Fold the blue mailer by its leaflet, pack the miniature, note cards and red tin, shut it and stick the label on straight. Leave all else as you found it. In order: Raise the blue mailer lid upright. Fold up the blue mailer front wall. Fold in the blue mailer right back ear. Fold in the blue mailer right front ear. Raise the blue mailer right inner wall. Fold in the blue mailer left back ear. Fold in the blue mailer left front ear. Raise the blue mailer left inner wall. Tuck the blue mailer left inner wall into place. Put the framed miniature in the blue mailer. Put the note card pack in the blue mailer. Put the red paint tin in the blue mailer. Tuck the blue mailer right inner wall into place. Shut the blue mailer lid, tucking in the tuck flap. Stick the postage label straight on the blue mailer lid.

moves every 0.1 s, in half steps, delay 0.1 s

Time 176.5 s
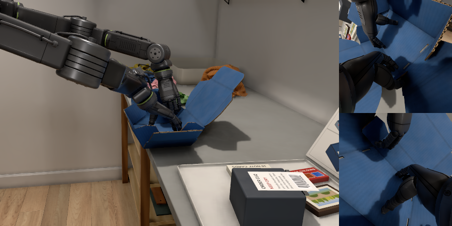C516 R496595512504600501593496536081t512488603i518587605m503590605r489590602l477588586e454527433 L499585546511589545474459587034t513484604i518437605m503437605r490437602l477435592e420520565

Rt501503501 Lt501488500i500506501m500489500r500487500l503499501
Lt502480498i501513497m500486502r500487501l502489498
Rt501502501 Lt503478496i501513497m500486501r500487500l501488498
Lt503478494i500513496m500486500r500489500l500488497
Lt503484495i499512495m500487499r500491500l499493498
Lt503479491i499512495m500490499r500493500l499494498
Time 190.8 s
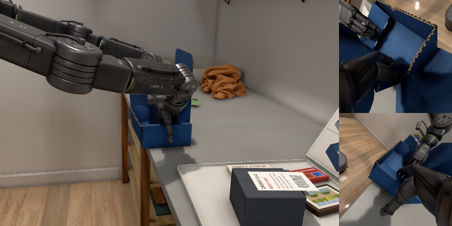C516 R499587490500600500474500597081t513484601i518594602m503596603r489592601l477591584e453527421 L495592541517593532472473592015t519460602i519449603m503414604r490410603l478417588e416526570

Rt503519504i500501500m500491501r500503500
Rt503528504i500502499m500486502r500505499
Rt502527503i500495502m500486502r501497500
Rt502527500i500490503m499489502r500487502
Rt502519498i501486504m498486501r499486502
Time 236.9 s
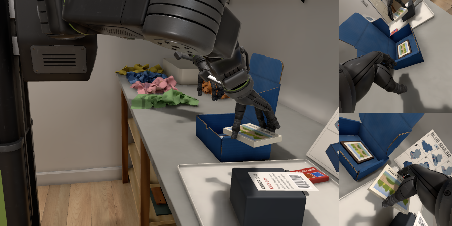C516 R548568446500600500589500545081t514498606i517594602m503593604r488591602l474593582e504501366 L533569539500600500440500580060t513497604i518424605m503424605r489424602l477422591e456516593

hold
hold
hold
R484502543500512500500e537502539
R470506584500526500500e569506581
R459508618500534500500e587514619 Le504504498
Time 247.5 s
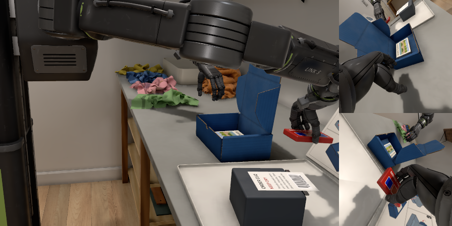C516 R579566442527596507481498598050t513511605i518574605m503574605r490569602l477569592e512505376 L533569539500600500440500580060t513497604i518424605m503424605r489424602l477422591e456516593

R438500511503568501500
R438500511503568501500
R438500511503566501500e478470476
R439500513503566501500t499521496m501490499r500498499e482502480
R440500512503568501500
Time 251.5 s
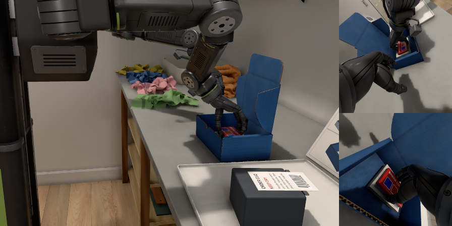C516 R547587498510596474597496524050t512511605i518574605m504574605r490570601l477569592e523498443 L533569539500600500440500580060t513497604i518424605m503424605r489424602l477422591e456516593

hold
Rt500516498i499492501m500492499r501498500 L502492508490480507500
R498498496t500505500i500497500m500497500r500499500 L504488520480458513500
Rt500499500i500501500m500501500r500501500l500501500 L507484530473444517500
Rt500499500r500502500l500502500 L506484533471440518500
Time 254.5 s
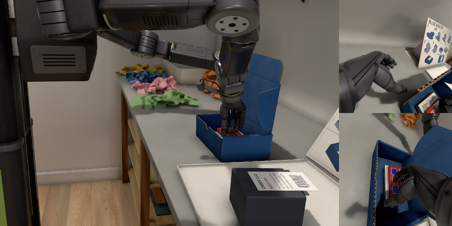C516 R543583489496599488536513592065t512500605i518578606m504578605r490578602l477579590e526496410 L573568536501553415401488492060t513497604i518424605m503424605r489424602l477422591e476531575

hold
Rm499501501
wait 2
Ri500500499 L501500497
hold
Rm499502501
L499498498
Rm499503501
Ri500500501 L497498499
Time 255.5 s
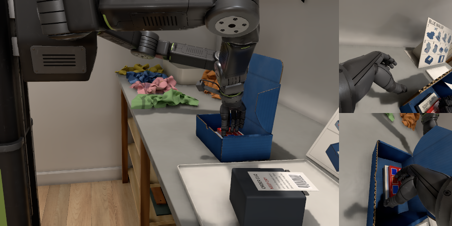C516 R543583489496599488536512593065t512500605i518578605m503577605r490578602l477579590e526496410 L573568536501553415401488492060t513497604i518424605m503424605r489424602l477422591e476531575

R498512496 L485498497
R498516496m500504501 L471498497
R498518496 L462498498
R498522496i500501500 L461498496
Re502518508 L459502492498498501500
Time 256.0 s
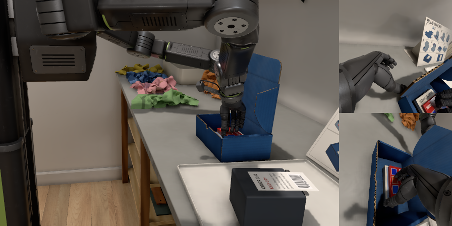C516 R543583489496599490536511593064t512500605i518577605m503577605r490578602l477579590e526497410 L567568536501553415401488492059t513496604i518424605m503424605r489424602l477422591e471531580

L455506488
Rm500505501 L457510484
Rt500500499m499506501 L462512480t499503500
Ri500502500 L470512478500502500500
Rt500501499 L477508474t498506500
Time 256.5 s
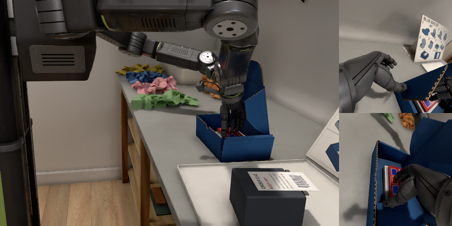C516 R543583489496599490536511593064t512500604i518577605m503576605r490578602l477579590e526498409 L559569533502553415401488491056t514493605i518424605m503424605r489424602l477422591e464531585

Rm500507502 L488500473
Ri500503500 L494496472t497508499
Rm500508501 L503490467t498510499
Rt500500501 L511484465t499510499e520484496
Ri500504500m500509501 L519482463t501507499
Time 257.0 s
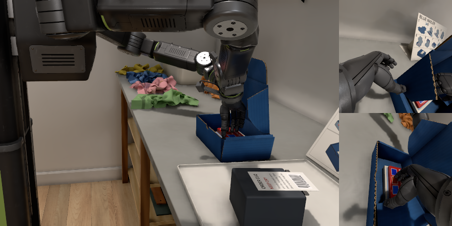C516 R543583489497599490536510593063t513501604i518577605m503576605r490578602l477579590e526498409 L557568527501553415401488491062t510499604i518424605m503424605r489424602l477422591e464529585

L523484463
Rm500509501 L529488462t504501500
Rm500510501 L531490465t505499501
Rt500498500i500504499 L525494475t506498501
Lt507496501
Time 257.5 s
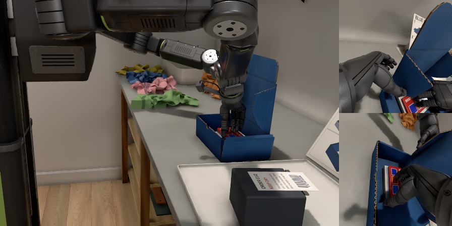C516 R543583489497599490536511593063t513502605i518577606m503577605r490578602l477579590e526498409 L563565519501553415401488492066t509503604i518424605m503424605r489424602l477422591e471528581

Lt507495501
Rt500497499m499510501 Lt506495501
Rm499511501 Lt505494501
Rt500497499i500504500 Lt505494501
Lt504494501
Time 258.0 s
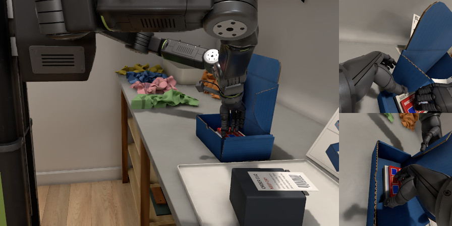C516 R543583489497599490536511593065t513500604i518578605m503577605r490578602l477579590e526498409 L563565519501553415401488492062t513499604i518424605m503424605r489424602l477422591e471528581

Rt500498500i500504500m499511501 Lt501499500i500504500m500503500r500503500l500503501
L502498499t500501500i500510500m500509500r500509500l500509501
Rm499511501 L502496499t499501500i500513500m500512500r500512500l500512501
L502494499i500512500m500512500r500512500l500511500
Rm500512501 L501492502t501498500i500502500m500502500r500506500l500504500
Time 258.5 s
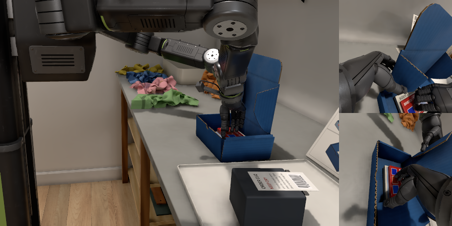C516 R543583489497599490536511593066t513500604i518578606m503578605r490578602l477579590e526498409 L563565519501553415401488492051t511500604i518436605m503436605r489435602l477435592e471527581

Ri500504499 L501488502t502491501i500499500r500502500
R498522496 L501482502i500498500l500499500
Rt499499500 L501474502t502489500i500502499m500501499r500502500l500502500
Rm499512501 L500470500i500503500
Rt499500500i500501500 L498468501t502493500r500503500l500503500
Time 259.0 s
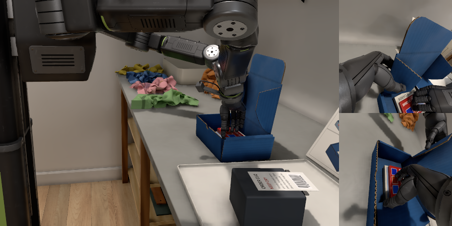C516 R543583489497599490536511593067t513499604i518581605m504577605r490578602l477579590e526498409 L563560519501553415401488491042t511492605i518438605m503436605r489439602l477437592e471525582

Rm499513501 L498470501t502493500i500504500m500503500r500504500l500504500
Ri500499500 L501476502t502493499i500505499m500504500r500505500l500505500
L500482500t502493499m500504500l500505500
Rt499501500i500498501m499514502 L502488499t502493499i500504500m500504500r500504500l500504500
Li500503500m500504500r500503500l500504500
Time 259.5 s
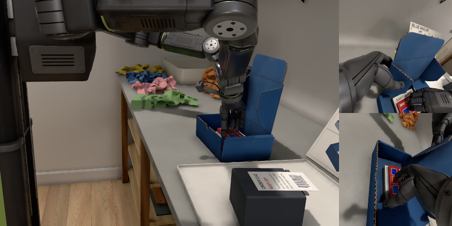C516 R543583489497599490536511593067t513500604i517581605m503577605r490578602l477579590e526498409 L563555519501553415401488491031t512486604i518443604m503441605r489444602l477443592e471522584

Ri500497501 Lt501494500i500503500m500504500r500504500
Ri500497500 Li500504500m500503500l500503500
Ri500497500m499515501 Lt502494500i500504500m500503500r500503500l500503500
Ri500497500 Lt502492499i500505499m500503500r500503500l500503500
Lt502490499i500506499m500504500r500504500l500503500
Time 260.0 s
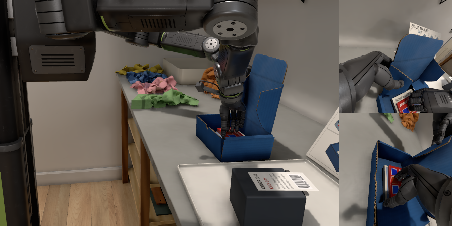C516 R543583489497599490536510593065t512500604i517578605m503577605r490578602l477579590e526498409 L563555519501553415401488491024t512483604i518446605m503446605r489449602l477448592e471522584

Rm499516501 L503502501t502489498i500507499m500504500l500503500
Lt501489498i500507499r500503499
Rm499516500 L503502501t501491498m500503499l500503500
Rt500501500i501499500 Lt500497500i499504500m500502500l500503500
Ri501500500 Lt500499500i499503500
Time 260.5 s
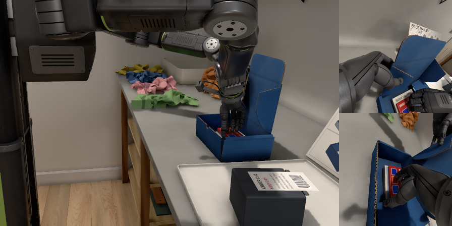C516 R543583489497599490536510593064t512501604i517577605m504578605r490578602l477579590e526498409 L563555519501553415401488491014t513478604i518450605m503450604r489452602l477452592e471522583

Rm499516500
Lt499499499i500501499
Lt500499500r500499500
Lt500499500m500499500
Lt501487500i500508498m500507497r501506498
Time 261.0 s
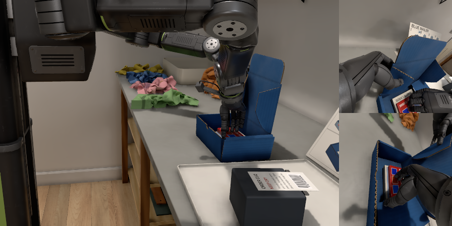C516 R543583489497599490536510593064t512501604i518578605m504578605r490578602l477579590e526498409 L563555519501553415401488491017t512481604i517450605m503451605r489452602l477453592e471522583

Lt500490501
Lt498493501m500508497
Rt500499500m498516500 Lt498489500m501509497r501505497
L501502502t499484498m501509497r501505497
Lt500476494m501509496r501505497
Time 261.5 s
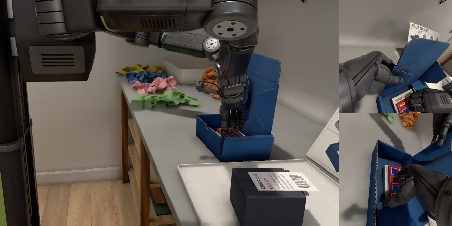C516 R543583489497599490536510593065t513501604i518578605m504578605r490578602l477579590e526498409 L563555519501553415401488491003t512473607i517457604m504458603r491459599l477453592e471522583

Lt501474491i500503499r500504498
Lt498491496m500500499r499499501
Lt497493496m499500498r499498501
Lt497494496m499500498r499498501
Ri500500501m498515501 Lt498488494m499502497
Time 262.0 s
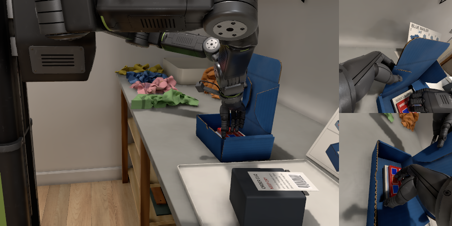C516 R543583489497599490536510593065t513501605i518578605m504578605r490578602l477579590e526498409 L563555519501553415401488491003t511472605i518456604m504456602r490457600l477453592e471522583

Lt501481490m499503497
Lt503474488m500505498r501501500
Ri500500499 Lt503474488m501506498r501502499
Rm498515500 Lm502502500
Rt500499500i500501499 Lm502505500r501504498
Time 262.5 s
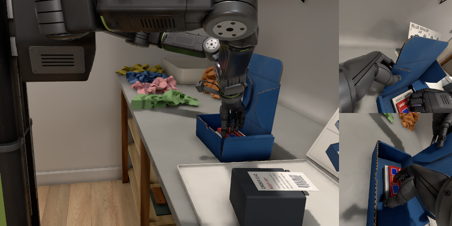C516 R543583489497599490536510593065t513501604i518577605m503578605r490578602l477579590e526498409 L563555519501553415401488491001t511469603i518454605m503455603r490456600l477453592e471522583

Rt500499500i500501500 Lt502497500i499500500m501497502r500497502l500502500
Lt502491498i499504499m500500501r500498501
Lt503482494i499509497m500502499r500499501
Lt503478490i499511495m500505497r500501500
hold
Rm498516500 Lt503478490i500512495m500506497r500502499l500502500
Ri500499500
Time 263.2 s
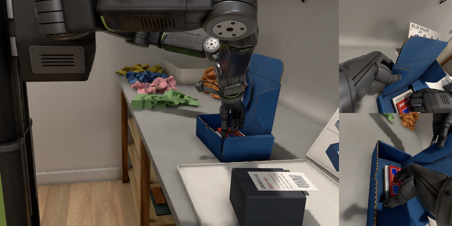C516 R543583489497599490536510593065t512500605i518578605m503578605r490578602l477579590e526498409 L563555519501553415401488491001t512468604i517454605m504454604r490454602l477456592e471522583

hold
Rm499516500
hold
R498520496t500503500i500495500m500502501r500496500l500492502
R498512496t500509500i500490500m500496501r500491500l500490502
R498504496t500511500i500494500m500495500r500495500l500492501
R497496495t500504500i500493501m500495501r500495500
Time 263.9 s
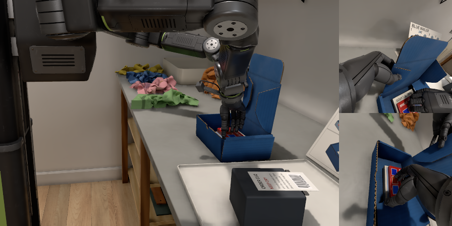C516 R543583489496599489536511593055t513507605i518573605m503576605r490572602l477570592e526498409 L563555520501553415401488491001t513468604i519454605m504454604r490455601l477457592e471522583

R496476493t500504500i500494501m500495501r500497500 Lt501478490m500506497r500500501
R493432495i500495500m500495500
R489396497500506500500t500501500i500501500m500499500r500498500e490438481
R485392501506520494500t501510499i500496499m500497499e486434478 Lr500503499
R481408503510536490500t501519497i500491499m500495499
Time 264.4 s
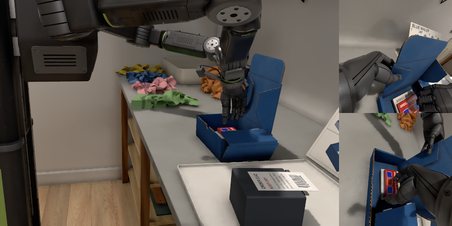C516 R542568489496599489540512591045t513512605i518569605m503570605r490568602l477570592e524488406 L563555519501553415401488491001t513468604i519454605m503454604r490455602l477457592e471522584

R479426507516548487500t500499500i500499500m500498500
R478432510518554483500
R478436510520558482500
R478436510522558481500
R481436510522558481500
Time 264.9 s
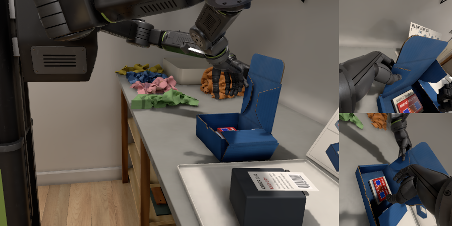C516 R538552491507600502574494567044t513511605i518568605m503568605r490568602l477570592e523484403 L563555519501553415401488491001t513468604i519454605m503455604r489455602l477457592e471522584

R491432516518554483500
R524424532512546489500e501466552
R558416544504538495500e492438566
R579410553502534499500e485430574
R586408554500532500500e485444574
